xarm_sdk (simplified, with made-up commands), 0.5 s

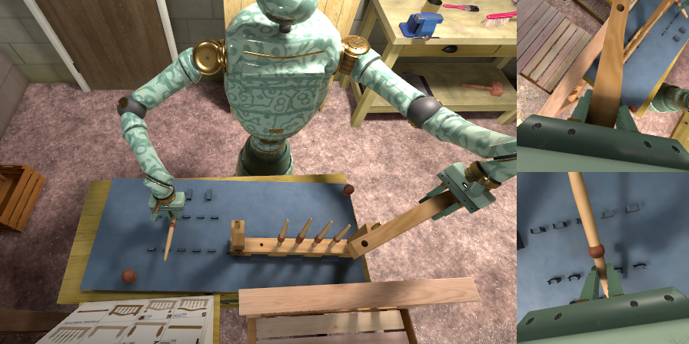R 468 -400 94, 18 1 -98, -5 -100 -2, 14. L 611 328 413, 15 -39 -91, -93 -36 0, 37. Base. Camera 859 -162 1064, -50 7 -86, 7 100 4
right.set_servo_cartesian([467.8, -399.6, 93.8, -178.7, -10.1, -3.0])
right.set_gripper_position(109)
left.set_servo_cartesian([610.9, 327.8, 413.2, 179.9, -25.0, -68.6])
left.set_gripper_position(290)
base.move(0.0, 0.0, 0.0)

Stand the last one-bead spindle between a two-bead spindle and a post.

right.set_servo_cartesian([470.5, -323.1, 135.3, -176.3, -30.8, -1.0])
right.set_gripper_position(0)
left.set_servo_cartesian([610.8, 328.0, 414.0, 179.9, -25.0, -68.6])
left.set_gripper_position(0)
